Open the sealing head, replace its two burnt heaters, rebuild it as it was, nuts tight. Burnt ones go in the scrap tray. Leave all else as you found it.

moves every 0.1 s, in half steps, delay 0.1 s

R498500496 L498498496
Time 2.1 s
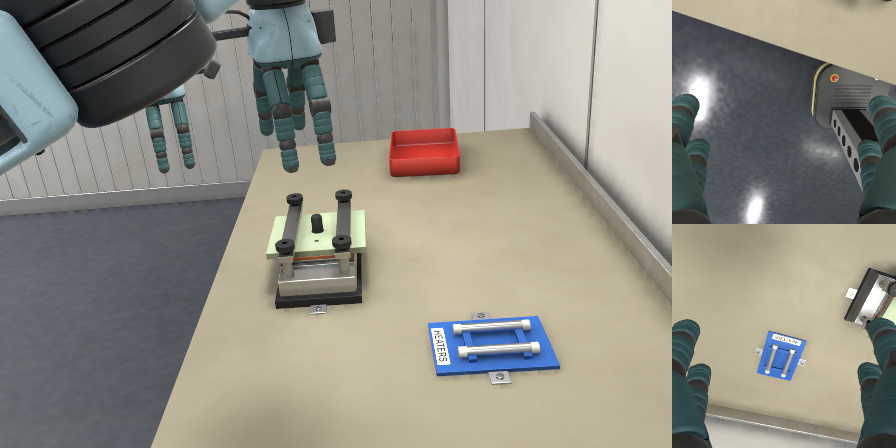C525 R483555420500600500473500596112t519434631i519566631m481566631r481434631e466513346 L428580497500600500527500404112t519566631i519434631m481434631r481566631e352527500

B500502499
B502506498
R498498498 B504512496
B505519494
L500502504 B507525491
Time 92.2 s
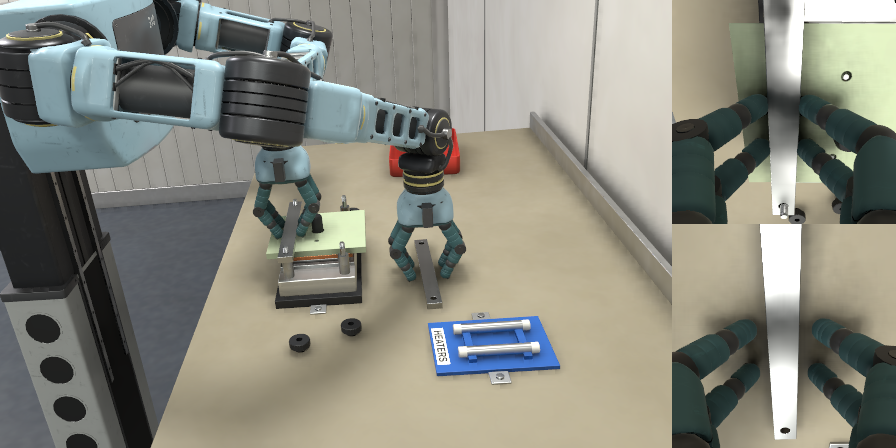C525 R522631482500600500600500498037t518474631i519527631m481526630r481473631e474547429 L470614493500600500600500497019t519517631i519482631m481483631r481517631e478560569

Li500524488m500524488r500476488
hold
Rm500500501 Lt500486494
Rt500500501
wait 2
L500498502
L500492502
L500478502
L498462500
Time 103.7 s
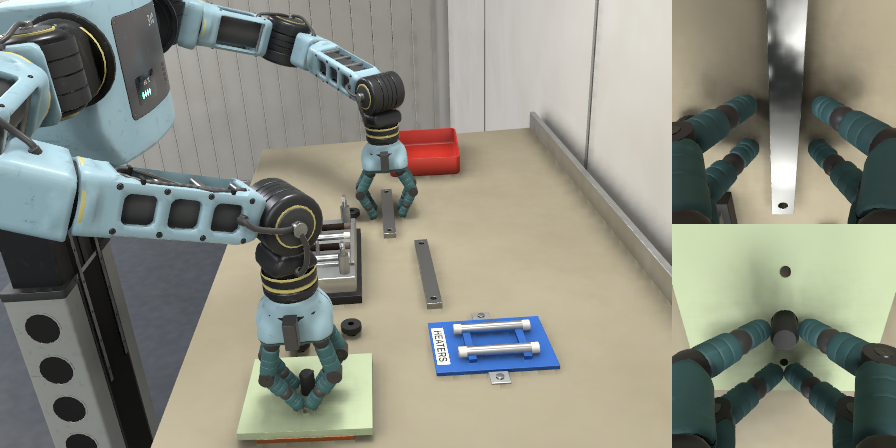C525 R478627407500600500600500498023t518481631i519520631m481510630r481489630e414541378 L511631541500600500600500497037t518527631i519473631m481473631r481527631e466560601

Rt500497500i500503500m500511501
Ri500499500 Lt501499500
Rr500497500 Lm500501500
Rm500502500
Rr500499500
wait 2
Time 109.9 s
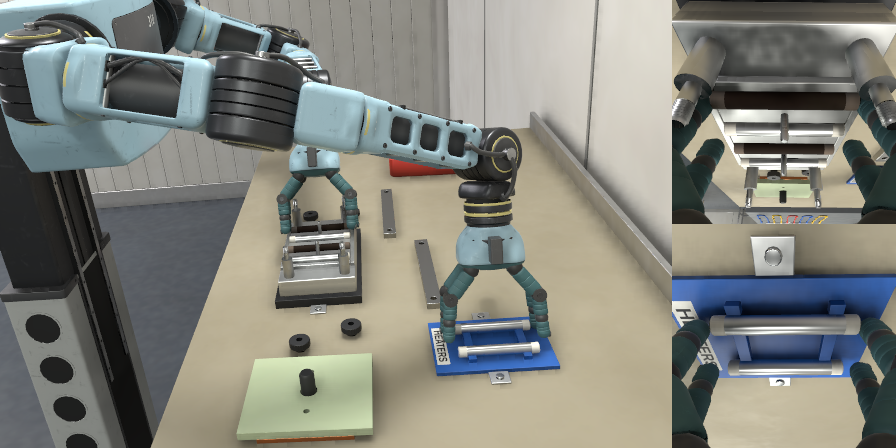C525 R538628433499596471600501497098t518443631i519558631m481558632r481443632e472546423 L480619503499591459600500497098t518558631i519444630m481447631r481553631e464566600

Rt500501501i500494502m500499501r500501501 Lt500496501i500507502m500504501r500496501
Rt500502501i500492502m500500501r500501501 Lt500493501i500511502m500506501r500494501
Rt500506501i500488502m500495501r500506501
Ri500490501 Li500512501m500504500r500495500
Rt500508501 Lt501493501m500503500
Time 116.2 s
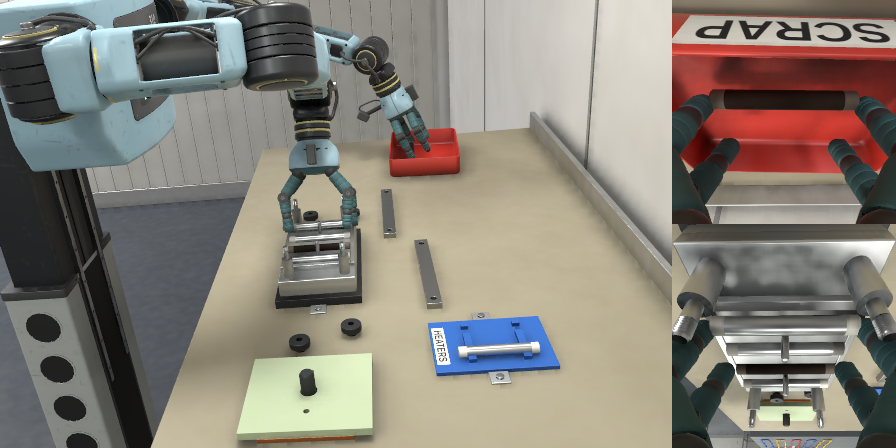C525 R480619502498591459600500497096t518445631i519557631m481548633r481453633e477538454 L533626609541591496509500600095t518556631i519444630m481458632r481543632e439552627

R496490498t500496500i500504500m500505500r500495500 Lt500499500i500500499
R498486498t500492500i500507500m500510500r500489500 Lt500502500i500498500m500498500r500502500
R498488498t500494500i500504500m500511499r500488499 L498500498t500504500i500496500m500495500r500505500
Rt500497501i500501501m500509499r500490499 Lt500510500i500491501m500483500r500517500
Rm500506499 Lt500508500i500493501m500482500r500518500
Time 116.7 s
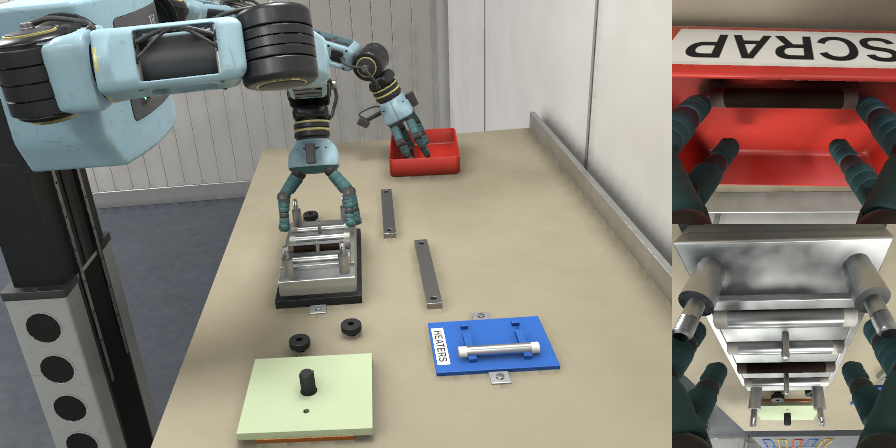C525 R480617503499591459600500496110t518437631i519564630m481557633r481443633e477538454 L533628609541591496509500600102t518559631i519441630m481455632r481545632e439553626

Rt500501500m500504499 Lt500502500i500497500m500485499
Rr500498499 Li500501500r500508499
R498496498 L498494498t501497500r500503499
R498482496 L498478498
R502466490 L496458496
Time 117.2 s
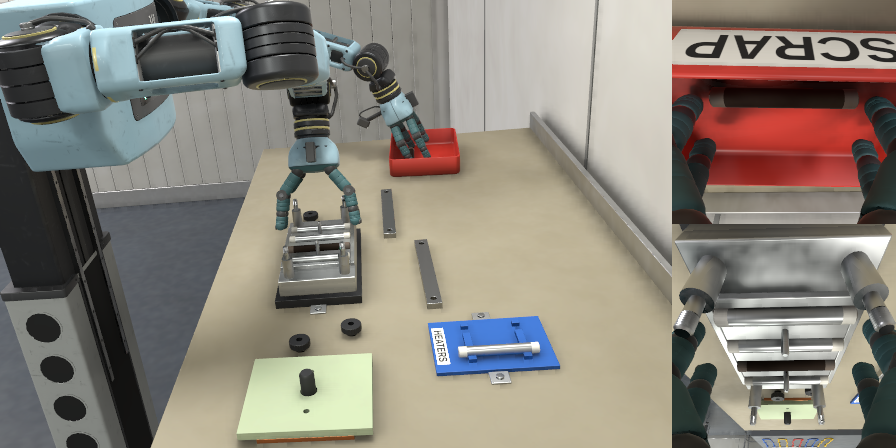C525 R480617502499591459600500496108t518438631i519562631m481562632r481439631e477538454 L533628609541591496509500600110t518563631i519437631m481439631r481562632e439553626

R519456467502500500500 L491436482500504500500m500499500
R540454437 L483422463500512500500
R559458412504500500500 L470430431500524500500
R569464396504498500500e491466404 L459450399500534500500t500494500i500506500m500505500r500495500
R573468388504498500500 L450468378500542500500m500505500
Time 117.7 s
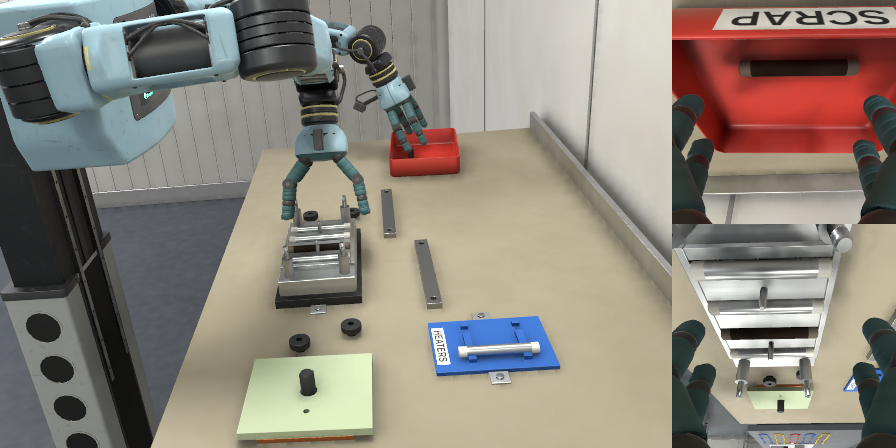C525 R487609493498592461600500496108t518438631i519562631m481562631r481438631e476532441 L530615603541591493517500599109t519562631i519437631m481437631r481562631e435549629

R575470386504500500500 L444480370500546500500r500495500
R575474388504500500500 L442484368500546502500t500498501i500504501r500497501
R575480386504500500500 L442484366500548502500t500500501i500501500m500502500r500499500
R577492386 L442484364498548502500t499500500m500501500e522506491
R578506384504498498500 L442486364498548500500t500500499e528508487
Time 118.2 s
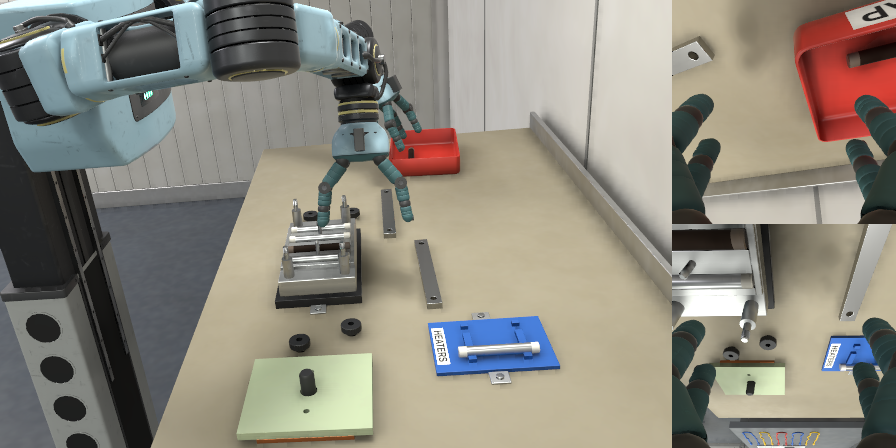C525 R503604471498593464600501497108t518438631i519562631m481562631r481438631e472529423 L520611577537591482546499589096t519557632i519444631m481443631r481557632e436549628

R575520386 L442486364498548500500
R573528386504498498500 L442486366500546500500
R573534388504500498500e487516470 L442486366500546502500
R573538388504500498500e491520478 L442486366500546502500
R573540390 L442484366498548500500
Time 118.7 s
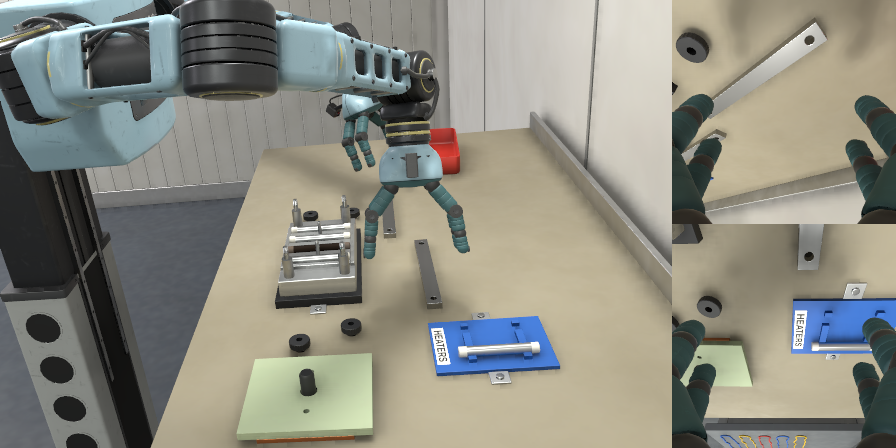C525 R518608449498594467600501497108t518438631i519562631m481562631r481438631e469531414 L508609550529591471572500570096t519556631i519444631m481443631r481557631e445553624

R573540390504498498500 L444484366498548500500e565522452
R571540394 L444484366498546500500
R567536400504498498500 L444486366500546500500
R555530418 L442488366500546500500
R542524437 L442494368500546500500
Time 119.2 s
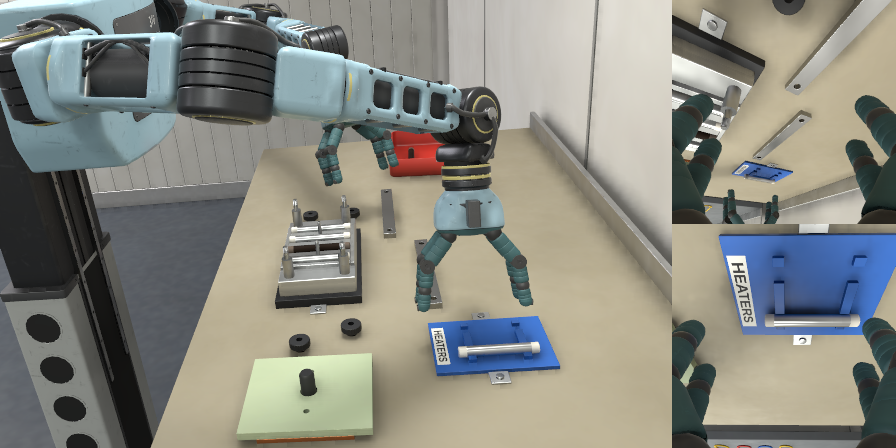C525 R533616427498595470600501498108t518438631i519562631m481562631r481438631e469538414 L497606523518591463590500543096t519556631i519444631m481443631r481557631e459558612

R525514465 L442502370498546500500
R510506484500500498500 L440510372498548500500
L440518374498546500500
L444518380498544500500e545518397
L453516401498536500500
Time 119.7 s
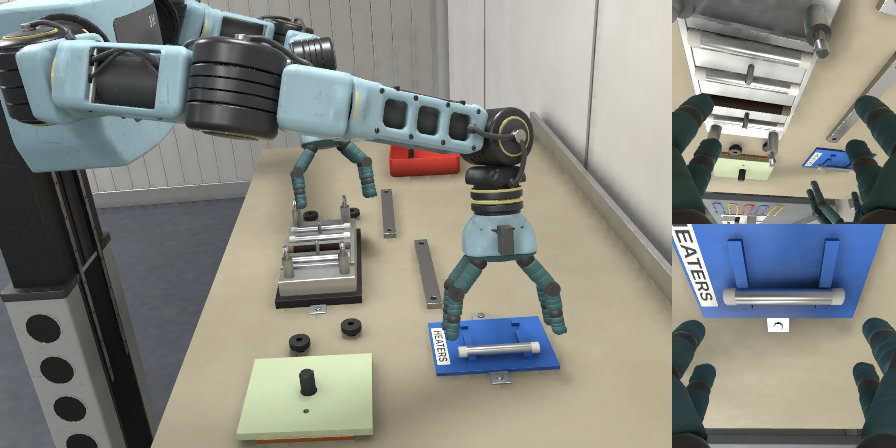C525 R538619421499596471600501498108t518438631i519562631m481562631r481438631e469540415 L486607497505591460599500512096t519556631i519444631m481443631r481557631e470563592

L464512425498526500500
L477508455500516500500
R498498502
hold
hold
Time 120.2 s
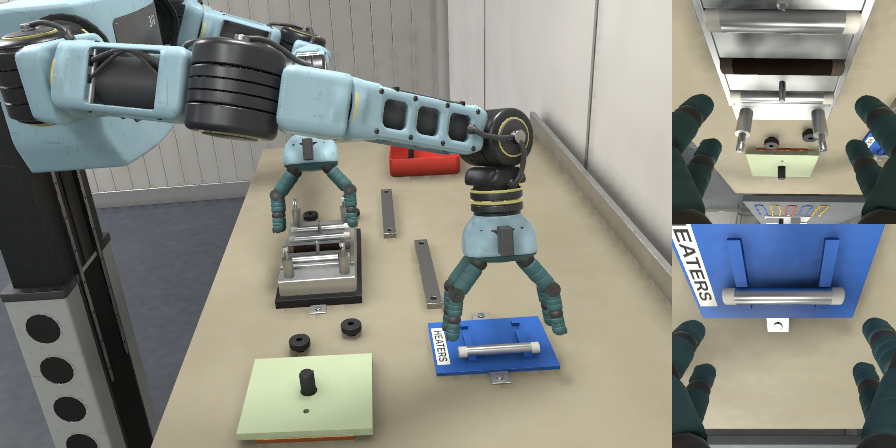C525 R538619421499596471600501498108t518438631i519562631m481562631r481438631e469540415 L480610484499591459600500497096t519556631i519444631m481443631r481557631e474564583

hold
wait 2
R496498504 L498500504
L498500506
hold
R498496504
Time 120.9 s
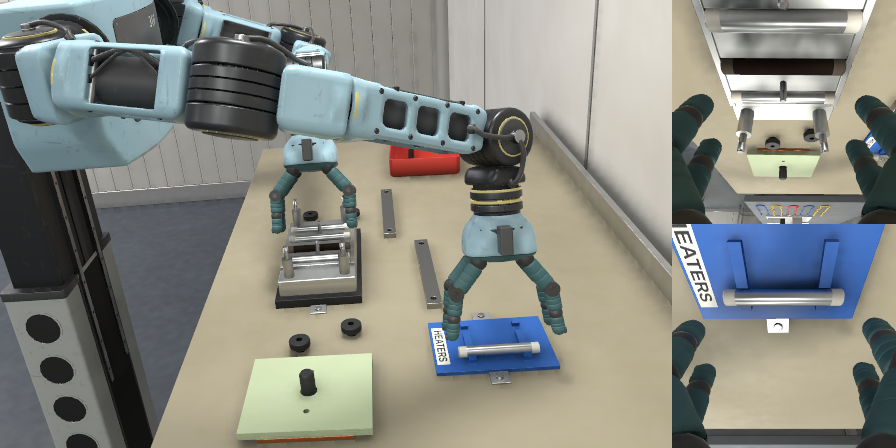C525 R538619421499596471600501498108t518438631i519562631m481562631r481438631e469540415 L480610485499591459600500497096t519556631i519444631m481443631r481557631e473564583

hold
R498498502
hold
L498502502
R496512500 L496514502
R496528498 L496528500
R496538498 L496538500
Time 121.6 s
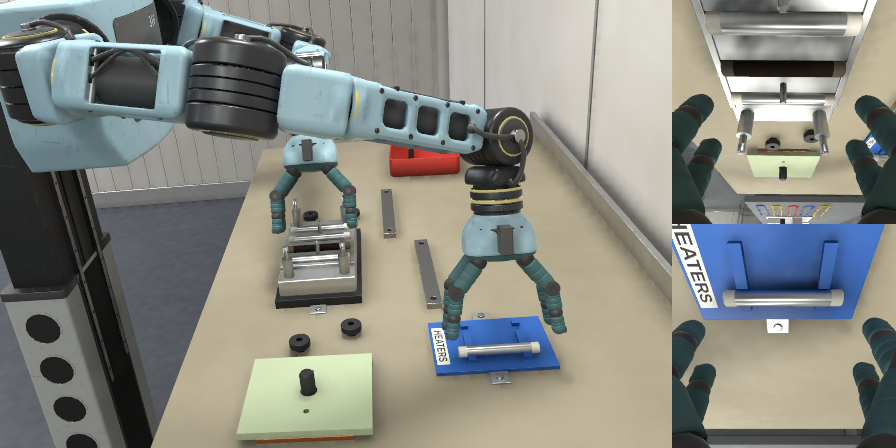C525 R538620421499596471600500498108t518438631i519562631m481562631r481438631e469541415 L480611485499591459600500497096t519556631i519444631m481443631r481557631e473565583

R496542500 L496542500
R498538500 L498540500
R496534502 L498534502
R498522500 L498524502
Lt500500501
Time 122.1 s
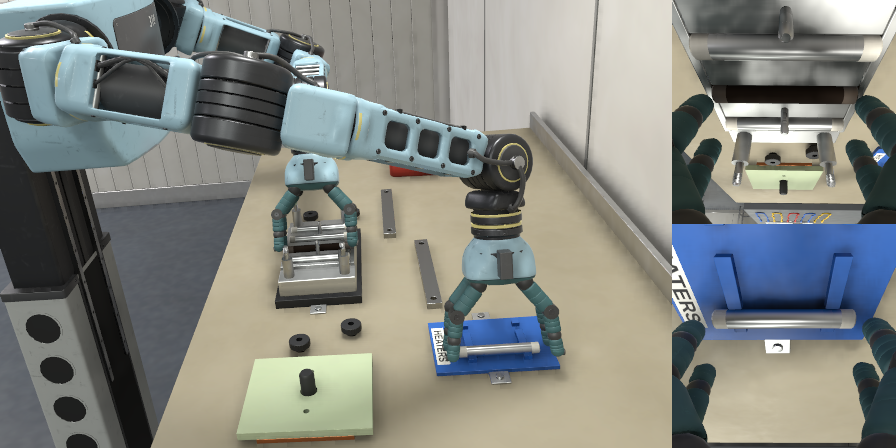C525 R538627421499596471600501498108t518438631i519562631m481562631r481438631e470545417 L480619484499591459600500497098t519557630i519443631m481443631r481557631e472568583

hold
R498500502t500506500i500496500m500496500r500505500 L498506502t500497501i500507501m500504500r500496500
Rt500513500i500489500m500489500r500512500 Lt500499501
Rt500513500m500489500r500512500 Li500503501m500504500r500496500
Rt501500500i500493500m500490500r500509500 Li500502501m500504500r500496500
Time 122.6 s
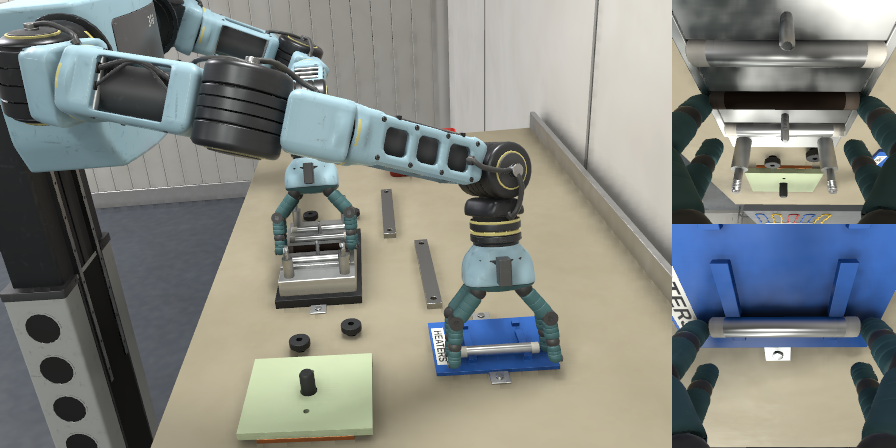C525 R537629421499596471600500498097t518445631i519558631m481556632r481445631e470546417 L480619485499591459600500497098t518558631i519444630m481446631r481554631e472568583

Rt500502501i500496502m500500501r500501501 Lt500499500m500504500r500496500
Rt500503501i500492502m500500501r500501501 Lm500504500r500496500
Rt500508501i500492502m500498501r500503501 Lt501497500i500507501
Rt500508501i500491501m500496500 Lt501495501i500510502m500505501r500495501
hold
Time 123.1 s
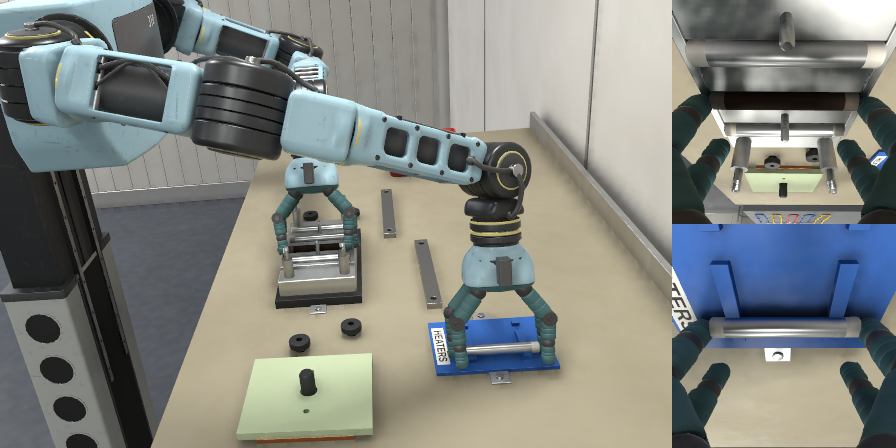C525 R537629421499596471600501498096t519445631i519557631m481551633r481451632e470546417 L480619485499591459600500497098t518558631i519444630m481451631r481549631e472568583

Rr500502500 Lt500493501i500511501m500506500r500494500
hold
hold
Lt500492501i500513501m500503500r500497500
hold
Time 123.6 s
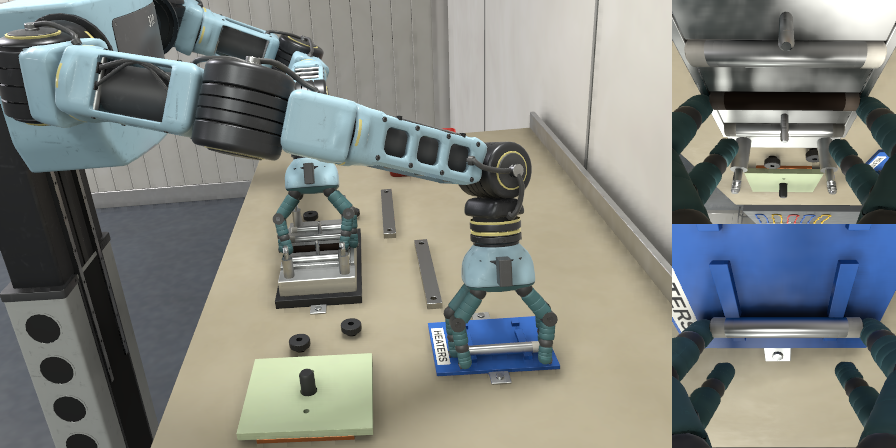C525 R537629421499596470600501498096t519446631i519558631m481548632r481453632e470546417 L480619485499591459600500497096t518557630i519444630m481458632r481542632e472568583

hold
R498494502 L498502502
R498492502 L498498502
R498486500 L498494502
R496482502 L498486502
R492470506 L498472502
R484460516 L498458502
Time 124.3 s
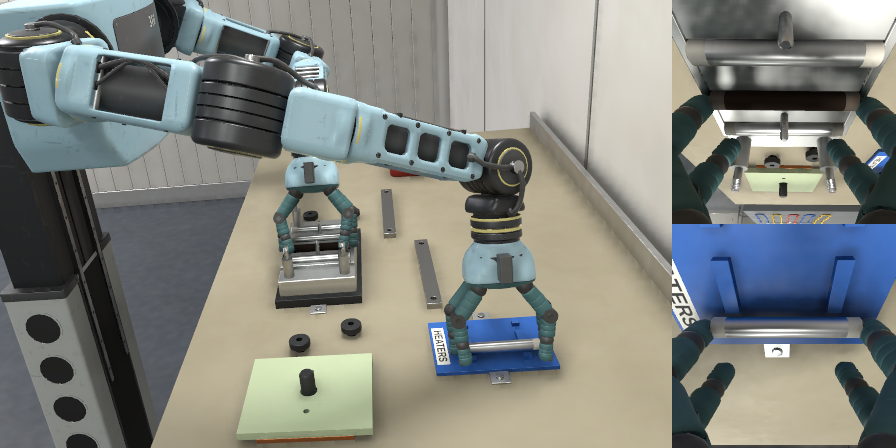C525 R538627421499596470600500498096t519446631i519558631m481548632r481453632e470544416 L480618485499591459600500497095t518556630i519445630m481458632r481542632e472568583

R467450535498502500500e493462482 L500446504498498500500
R450444555e491454478 L504440514500496500500
R432444574496500500500e489452480 L517440539500488500500e502480510
R419446588496500500500e490456486 L530444565500478500500e492468558
R411448597494500502500 L545454593500468500500
